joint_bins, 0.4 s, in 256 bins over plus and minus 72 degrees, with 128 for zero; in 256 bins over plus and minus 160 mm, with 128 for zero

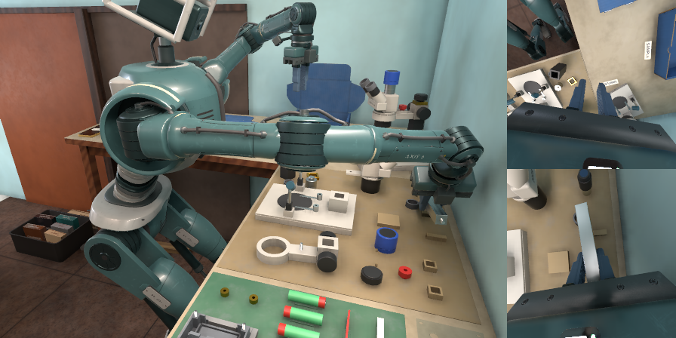R joints 95 19 -108 42 133 -67 110, 654 -120 62, 10 50 -86, 99 -11 5, 22. L joints 135 59 -104 113 121 -104 14, 357 260 252, 0 0 -100, 66 75 0, 22. Torso joints 264. Base. Camera 325 -852 472, -9 91 -41, 100 10 -1

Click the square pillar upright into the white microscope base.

143 119 116 130 121 109 118 0 128 128 128 128 128 128 128 51 128 128 128 128
